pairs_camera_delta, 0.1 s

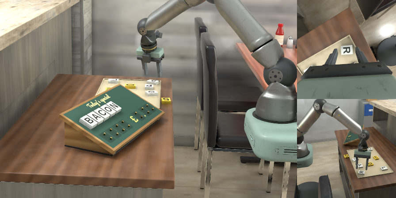R 19 -115 2173, 12 81 57, 90 16 -42, 56. Camera 590, 3 -95 -30

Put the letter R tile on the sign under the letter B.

position x=-1 y=+14 z=+3
